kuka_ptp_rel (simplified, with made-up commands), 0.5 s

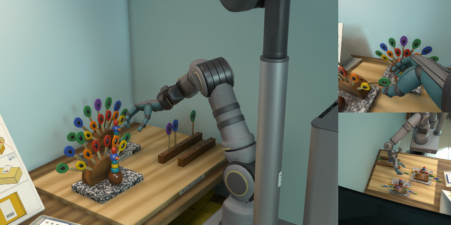R joints 7 23 -33 98 77 70 -51, 520 -96 154, 8 72 -69, 100 -9 2, 46, tips 13 10 105, 18 69 105, 3 69 105. Torso joints 472. Base. Camera -407 950 717, 56 -75 -35, -81 -59 -2

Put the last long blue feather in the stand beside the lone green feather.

PTP_REL {A1 -3.26, A2 -8.55, A3 -5.12, A4 -0.80, A5 -18.17, A6 -5.02, A7 0.03}
